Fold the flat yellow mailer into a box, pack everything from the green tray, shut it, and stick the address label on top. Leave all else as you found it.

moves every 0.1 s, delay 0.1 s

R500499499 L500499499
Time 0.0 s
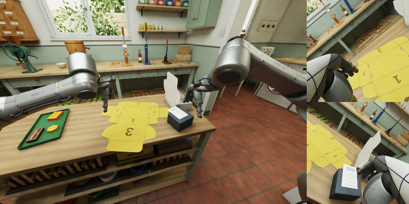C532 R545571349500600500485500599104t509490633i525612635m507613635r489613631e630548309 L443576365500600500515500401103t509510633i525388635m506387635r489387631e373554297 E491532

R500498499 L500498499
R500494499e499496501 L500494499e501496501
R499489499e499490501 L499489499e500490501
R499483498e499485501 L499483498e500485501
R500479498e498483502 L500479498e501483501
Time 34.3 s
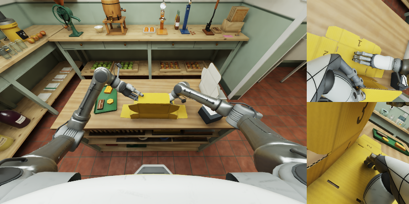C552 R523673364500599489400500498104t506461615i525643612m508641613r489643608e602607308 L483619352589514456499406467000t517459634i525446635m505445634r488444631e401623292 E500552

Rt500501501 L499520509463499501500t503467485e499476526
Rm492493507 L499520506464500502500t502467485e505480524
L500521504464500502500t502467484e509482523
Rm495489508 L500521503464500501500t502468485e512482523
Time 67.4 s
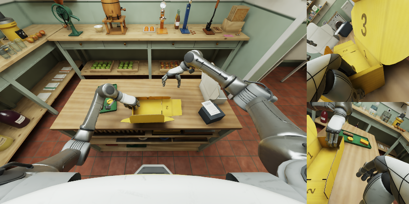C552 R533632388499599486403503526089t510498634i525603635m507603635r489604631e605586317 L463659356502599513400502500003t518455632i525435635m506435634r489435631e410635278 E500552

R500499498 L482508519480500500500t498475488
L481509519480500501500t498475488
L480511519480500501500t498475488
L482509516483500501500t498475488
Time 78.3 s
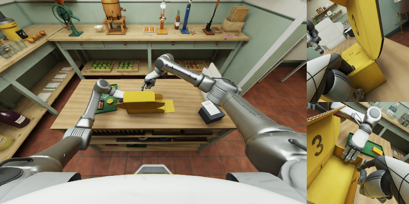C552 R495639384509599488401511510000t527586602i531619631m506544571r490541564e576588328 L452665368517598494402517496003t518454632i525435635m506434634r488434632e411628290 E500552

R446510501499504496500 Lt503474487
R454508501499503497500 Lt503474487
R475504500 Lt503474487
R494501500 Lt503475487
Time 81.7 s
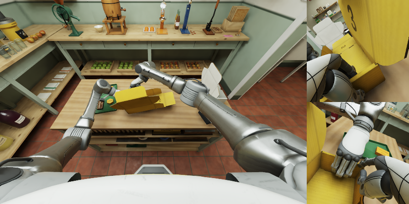C552 R471652384510597479402513513000t527586602i534630626m506544571r490541564e547589328 L452665367517598494401517495004t518456633i525437635m506436633r488437631e410628290 E500552

R514475506i494482507e504479509 L500504499500500487500t503471486
R524464513 L499505499501500482500t503474487i497520491r500505498
R535463516i502502499 L499505498501500482500t502476488i497522490m500508496
R545471514500501500500i503507498 L500504498501500488500t502477489i497523490r501507497
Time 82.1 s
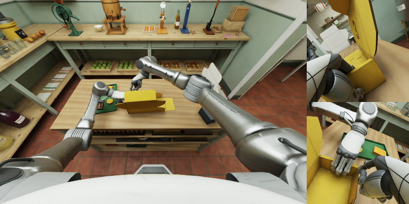C552 R476644386513597479402516513000t527586602i528611633m506544571r490541564e552583330 L452666367532594494405532495003t518453632i525434636m507434635r488435632e412629288 E500552

R550479510501502502500 Lt502477489
R554486506502502503500 L503503498500500499500t502477489
R556490503502502504500 Lt502477489r500506498
R556493501502503505500 Lt502477489
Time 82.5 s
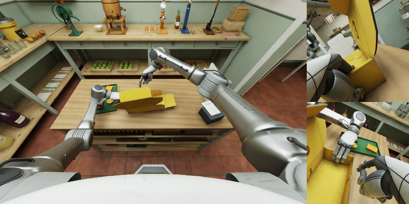C552 R496634392511598481402514516000t527586602i531618631m506544571r490541564e569581331 L452666367543590495410543496003t518453632i525434636m507434634r489435632e413630288 E500552

R556493501502503505500e546502489 Lt502477489
R556492501502503504500 Lt502477489m499509496
R554492501502502504500 Lt502477489
R537495500501501503500 Lt502477489
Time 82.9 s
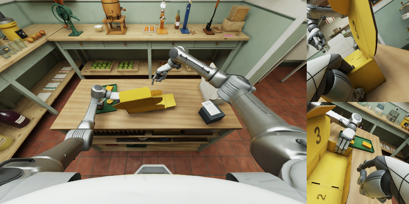C552 R519631393503599485402507520000t527586602i531618631m506544571r490541564e591583325 L452666367543590496410543495003t518453632i525434636m507434634r489435632e412630288 E500552

R516498500 Lt502477489
R502500500500500500500 Lt502477489
Lt502478490
R499500499 Lt502478490
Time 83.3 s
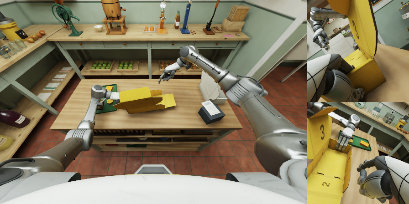C552 R529630393500599486402503521000t527586602i531618631m506544571r490541564e597583322 L451666367543590495410543495003t518453632i525434636m506434634r489435632e412630288 E500552

R501514505502497498500 Lt502478490
R502532512504493496500 Lt502478490
R500543513508487492500 Lt502478490
R498543510511481489500 Lt502478490i496523490
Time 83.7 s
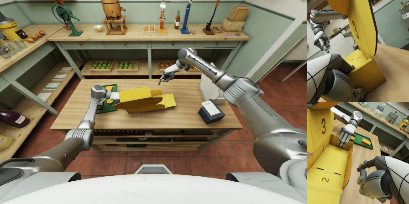C552 R529636396504599489402506517000t527586602i531618631m506544571r490541564e593585324 L451666367543590496410543495003t518453632i525434636m506434634r489435632e412630289 E500552

R499529498509484491500 Lt502478490
R502511484505493496500 Lt502478490
R502500475 Lt501478490
R498498472e519506491 Lt501478490i499524490
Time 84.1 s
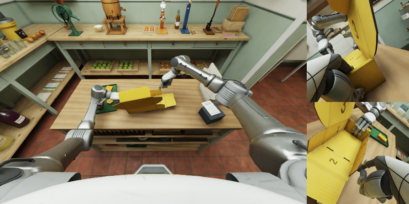C552 R530649396516599502401516499000t527586602i531618631m506544571r490541564e590588323 L452666367543590495410543496003t518453632i523434636m506434634r489435632e413630288 E500552

R490499475e511504494 Lt501478490r500507497
R484500479i501501499 Lt501478490
R478501485i502502499 Lt501478490i497523490
R475502491 Lt501478490
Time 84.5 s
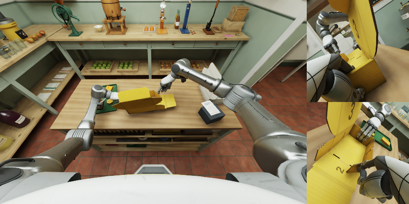C552 R526648386516599502401516499000t527586602i530617632m506544571r490541564e596591320 L452666367543590495410543496003t518453632i525434636m506434634r489434632e412630289 E500552

R474503497i502503499 Lt501478490
R474503503 Lt501478490
R477503510i501504499 Lt501478490
R481502515 Lt501478490
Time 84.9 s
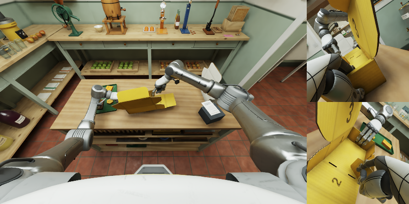C552 R516650385516599502401516499000t527586602i532617631m506544571r490541564e590592322 L452666367543590495410543496003t518454632i525434636m506434634r489434632e412630289 E500552

R494498505i499503499 Lt501478490r500506498
R509493490i499503499 Lt501478490
R520488485i499502499 Lt501479490m500509495
R522483489i499501499 Lt501479490
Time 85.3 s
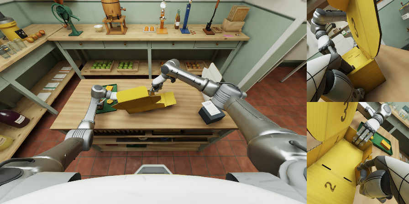C552 R513649387516599502401516499000t527586602i532621630m506544571r490541564e587592323 L452666367543590495410543496003t518453632i525434636m506434634r488435631e413630288 E500552

R518479494 Lt501478490
R514476496i499498500 Lt501478490
R516481486499500500500i500497501 Lt501478490m499509496
R522492470 Lt501479490
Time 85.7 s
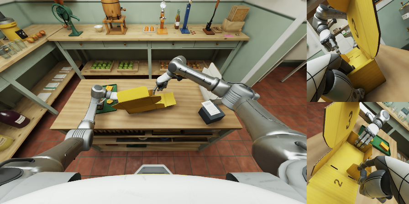C552 R520641384515599502401515499000t527586602i531621630m506544571r490541564e595589321 L452666367543590495410543496003t518454632i525434636m507434634r488435631e412630289 E500552

R527499460498500500500m500499498 Lt501479491
R529500458e538501476 Lt501479491
R527502459498500500500 Lt501479491
R523506460497501499500 Lt501479490
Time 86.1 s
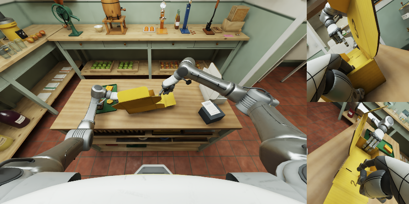C552 R530639370515599501401515499000t527586602i531619631m506544570r490541564e610589312 L451666367543590495410543496003t518454632i525434636m506434634r488435631e412630289 E500552

R510518467496501499500 Lt501478490
R495531478495501499500 Lt501479491
R491526497496500500500 Lt500479491
R496510516498500500500 Lt500479491
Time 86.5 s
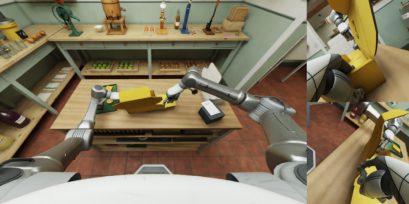C552 R534646356516599497401516499000t527586602i531618631m505544570r490541564e617593305 L451666367543590496410543495003t518454632i525434636m506434634r488435632e412630289 E500552

R497499525 Lt500479491
R493498525i499500500 Lt500479491
R486498522 Lt500479491i496524490
R480499518 Lt500479491
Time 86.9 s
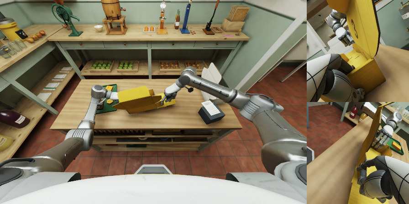C552 R533649363516599495401516499000t527586602i532618631m505544570r490541564e611594310 L452666367543590496410543495003t518454632i525434636m506435634r488435631e412630289 E500552

R475500511i499501500 Lt500479491
R473502504 Lt500479491
R473503495i500503499 Lt500479491
R475504488i500504499 Lt500479491
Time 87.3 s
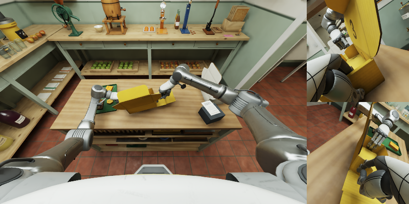C552 R523649370516599495401516499000t527586602i531616632m505544570r490541564e602594315 L452666367543590496410543496003t518454632i521434636m506435634r488437631e412630289 E500552

R479503482i500505498 Lt500479491
R484502478i501506498 Lt499479491
R495498491 Lt499479491r500503499
R506494510i502503499 Lt499478490
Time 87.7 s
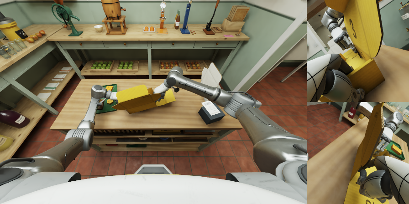C552 R514650364516599495401516499000t527586602i529619631m505544570r490541564e599597315 L452666367543590495410543496003t518454632i521435636m506435634r488437631e412630289 E500552

R514488519 Lt499478490
R518484516i502500500 Lt499478490
R517479509i501499500 Lt499478490
R514474504i500498501 Lt498478490
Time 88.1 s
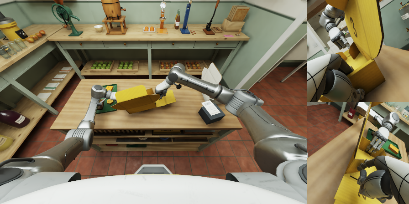C552 R518646369516599495401516499000t527586602i531621630m505544570r490541564e600594316 L452666367543590495410543496003t518454632i521435636m506435634r488436631e412630289 E500552

R519476504i499498501 Lt498478490
R528481507 Lt498478490
R534484509 L502503499499503501500t498478490
R535485509 L502503499499507501500t498478490
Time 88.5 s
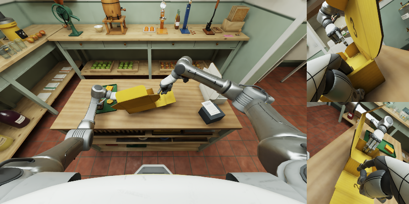C552 R525638371516599495401516499000t527586602i531619631m505544570r490541564e606588316 L452666367543590495410543496003t518454632i521435636m506435634r488436631e412630289 E500552

R524490506 L501503499500509500500t497479490
L501503499500509500500t497479491
L501503499499507501500t497479491i501525489
R499499499 Lt497480491
